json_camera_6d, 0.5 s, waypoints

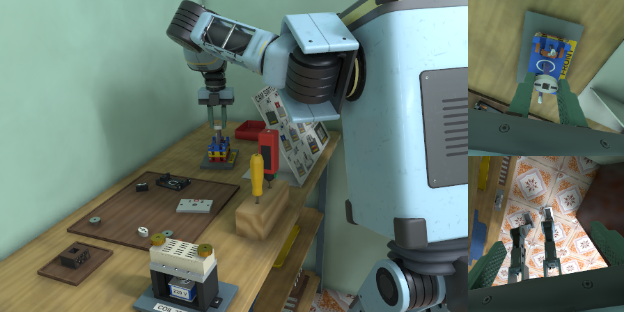R 508 -231 1168, 4 92 40, 98 -11 15, 110. L -53 -105 1363, 4 92 40, 99 2 -14, 30. Base. Camera 572, -4 -92 -39
{"right": {"position": [0.508, -0.231, 1.168], "rotation": [-0.184, -0.385, 0.904, 0.982, -0.111, 0.152], "gripper": 0.110}, "left": {"position": [-0.053, -0.105, 1.363], "rotation": [0.140, -0.397, 0.907, 0.989, 0.021, -0.144], "gripper": 0.030}, "base": [0.000, 0.000, 0.000]}

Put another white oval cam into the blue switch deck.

{"right": {"position": [0.508, -0.231, 1.168], "rotation": [-0.184, -0.383, 0.905, 0.982, -0.113, 0.152], "gripper": 0.110}, "left": {"position": [-0.053, -0.098, 1.365], "rotation": [0.153, -0.398, 0.905, 0.987, 0.020, -0.158], "gripper": 0.027}, "base": [0.000, 0.000, 0.000]}
